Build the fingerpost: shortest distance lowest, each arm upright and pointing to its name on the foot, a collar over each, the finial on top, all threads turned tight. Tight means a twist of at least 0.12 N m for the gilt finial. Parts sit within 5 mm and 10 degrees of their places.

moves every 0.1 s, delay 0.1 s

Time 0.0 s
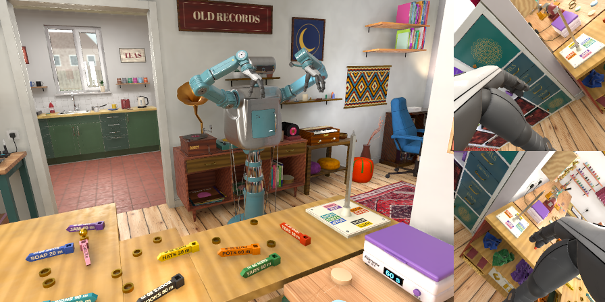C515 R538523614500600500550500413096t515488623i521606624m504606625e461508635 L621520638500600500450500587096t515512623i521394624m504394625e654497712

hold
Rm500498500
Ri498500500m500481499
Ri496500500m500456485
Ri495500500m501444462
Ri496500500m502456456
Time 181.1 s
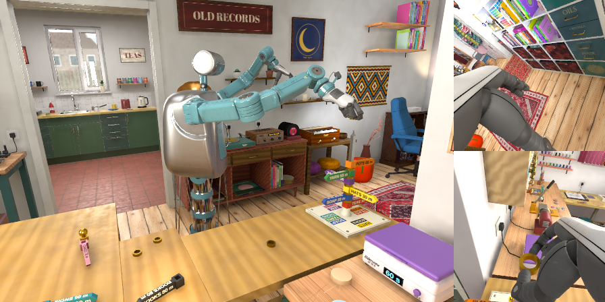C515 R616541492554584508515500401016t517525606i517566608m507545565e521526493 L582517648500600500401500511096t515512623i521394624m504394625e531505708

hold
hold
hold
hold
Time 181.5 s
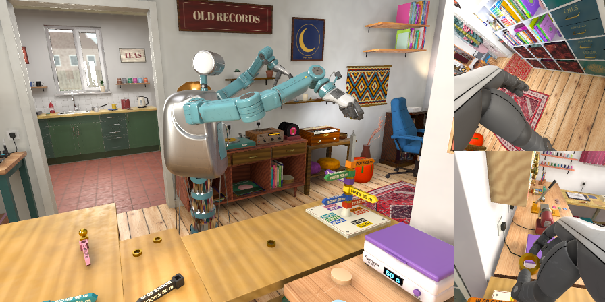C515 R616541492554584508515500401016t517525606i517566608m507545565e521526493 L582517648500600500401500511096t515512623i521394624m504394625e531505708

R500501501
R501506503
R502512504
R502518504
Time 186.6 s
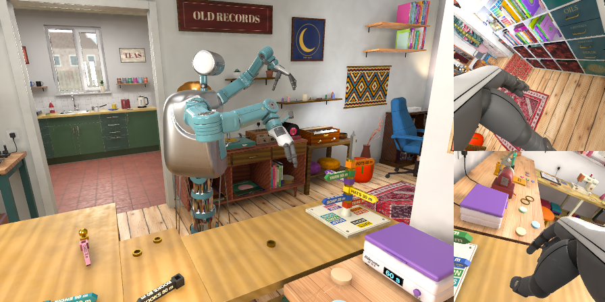C515 R551578485526597500502499400029t516517624i516578625m507543573e479538469 L582517648500600500401500511096t515512623i521394624m504394625e531505708

R438517490501511513500
R439518489502512513500
R439518488503513513500
R439518487503515512500
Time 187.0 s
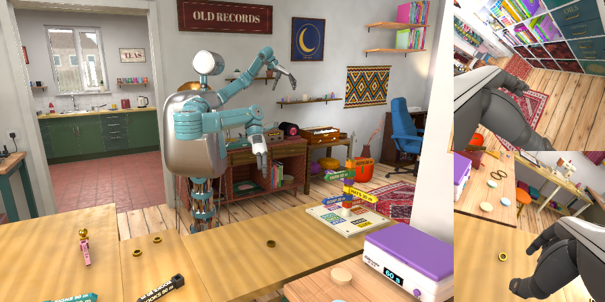C515 R525586479509600499485500401029t515516624i515578625m506543574e463535467 L582517648500600500401500511096t515512623i521394624m504394625e531505708

R440519487503515512500e462492505
R440518488503514512500e459493507
R440517489504512511500
R439516490505510510500
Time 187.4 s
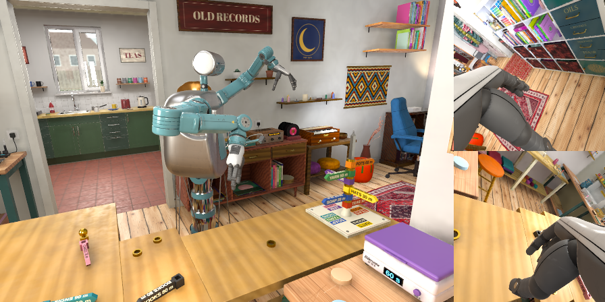C515 R498593473492600503465500406029t515516624i515578625m506543574e445531470 L582517648500600500401500511096t515512623i521394624m504394625e531505708

R438516491505509510500e462477518
R438515493505508510500
R438514494505507510500
R438513495505506509500
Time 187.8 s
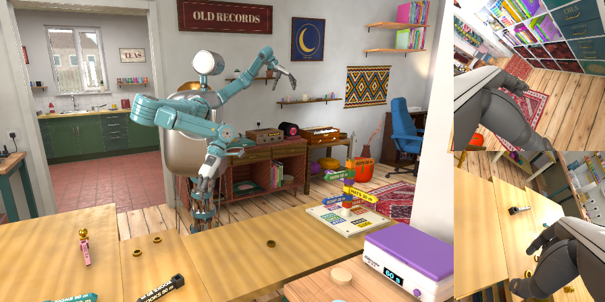C515 R471600469478597512454500411029t515516624i515578625m506543574e428521478 L582517648500600500401500511096t515512623i521394624m504394625e531505708

R437513495504505509500e473481524
R437514496505505508500e477483523
R437514496505505508500e484485520
R437514495506506509500e488488516
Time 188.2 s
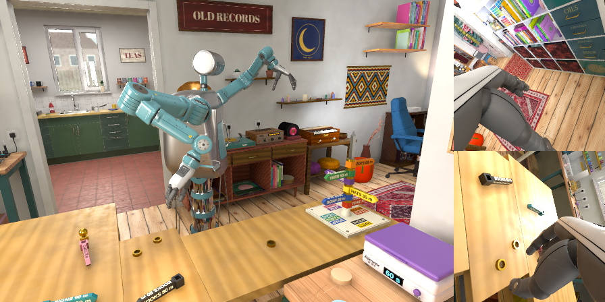C515 R444606466468592520447500415029t515516624i515578625m506543574e418513487 L582517648500600500401500511096t515512623i521394624m504394625e531505708

R438514494506507509500e492493511
R438515494506509508500e495496507
R437515494506510508500e498501502
R437516493507510508500e500507497
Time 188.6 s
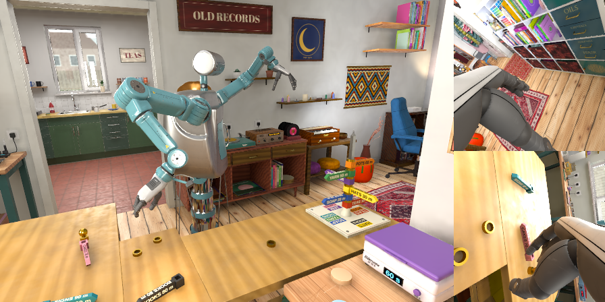C515 R416612463460585533437500423029t515516624i515578625m506543574e415511490 L582517648500600500401500511096t515512623i521394624m504394625e531505708

R437517492508511508500e501513493
R437517491508513508500e503518490
R438517491508513508500e503525489
R443516491508512507500e500533491
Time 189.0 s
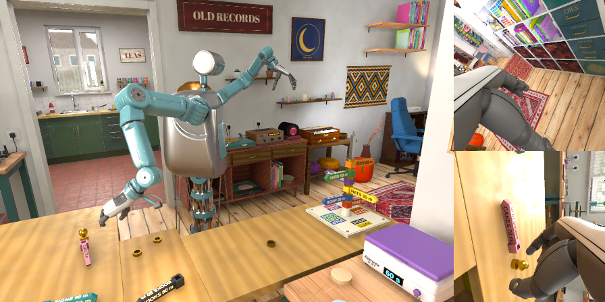C515 R389619459458575550424500435029t515516624i515578625m506543574e416519487 L582517648500600500401500511096t515512623i521394624m504394625e531505708

R449515492508511506500e501536492
R463511494506508504500e501530495
R478506496503505502500e495524502
R491503498501502501500e494513505
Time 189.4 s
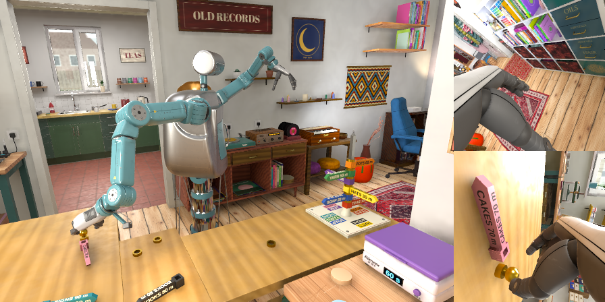C515 R372623456460568562416500446029t515516624i515578625m506543574e416532485 L582517648500600500401500511096t515512623i521394624m504394625e531505708

R497502500
hold
hold
R499508497t500502500i500498500e494515506
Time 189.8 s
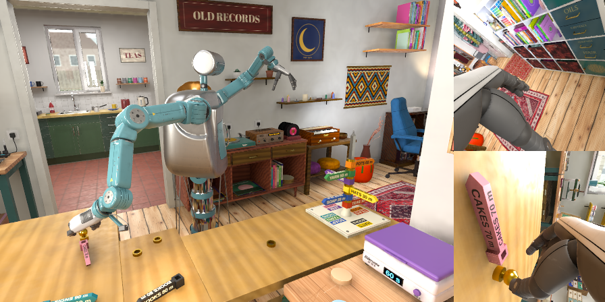C515 R372624456460567562416500446029t515516624i515578625m506543574e415533486 L582517648500600500401500511096t515512623i521394624m504394625e531505708

R496516495e489531512
R496523495t500508499i500492499m500500499e491540513 Le500500500
R498526498t500504500i500497500m500500501e496540511
R500521500501499501500t500504500i500496500e500530508
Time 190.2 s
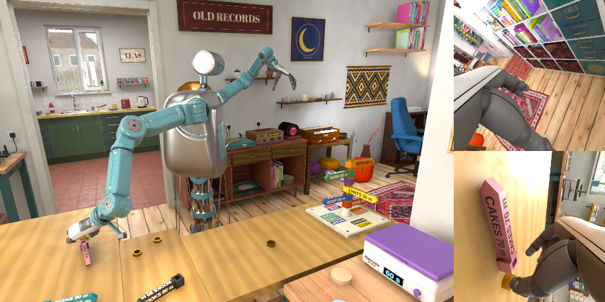C515 R370632454460567563416500446022t516522624i516572625m506543574e411548491 L582517648500600500401500511096t515512623i521394624m504394625e531505708

R500513500t500502501i500497501m500500501e501519506
R500506500t500502501
R500502500499500500500t500503500i500496500
Rt499504500i499495500
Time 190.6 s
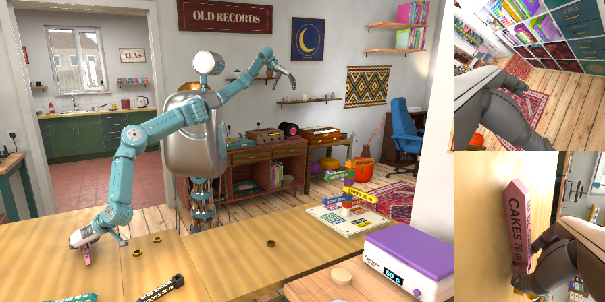C515 R370636454459567563416500446018t516524625i516570626m506543575e412554492 L582517648500600500401500511096t515512623i521394624m504394625e531505708

Rt499505500i499495500
Ri500495500
Rt500504500i501494500
Rt501504499i501494499m500500499
Rt501511497i501488497m500500497
